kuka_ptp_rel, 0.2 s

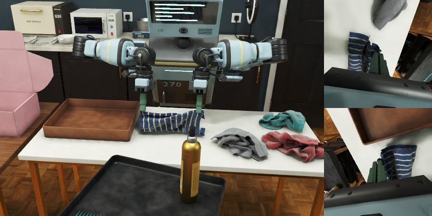R joints 152 36 -98 110 97 -86 -13, 523 -144 927, 27 -1 -96, -96 6 -27, 2. L joints 153 27 -99 104 100 -82 -19, 527 80 933, 27 -2 -96, 96 -9 27, 2. Torso joints 262. Base. Camera 1674 38 1477, -90 -8 -43, -9 100 1

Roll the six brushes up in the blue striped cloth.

R: PTP_REL {A1 0.36, A2 0.94, A3 1.32, A4 3.36, A5 -0.03, A6 -0.91, A7 2.79}
R: GRIP(3.7)
L: PTP_REL {A1 -1.02, A2 1.24, A3 2.38, A4 3.49, A5 -1.22, A6 -1.65, A7 2.74}
L: GRIP(3.9)
